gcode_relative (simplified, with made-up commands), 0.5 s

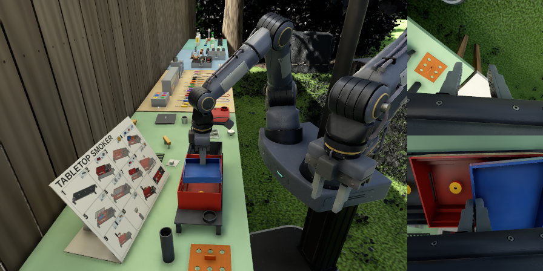R 455 12 173, 0 -1 -100, 24 97 -1, 2. L 273 392 295, 0 0 -100, -34 94 0, 38. Base. Camera 618 729 675, -20 -85 -48, -97 23 -1

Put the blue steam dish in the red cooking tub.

T1 G91 G1 X4.6 Y10.7 Z-9.3 A0.0 B-0.1 C-3.0 S0.0
T2 G91 G1 X0.0 Y-0.4 Z0.1
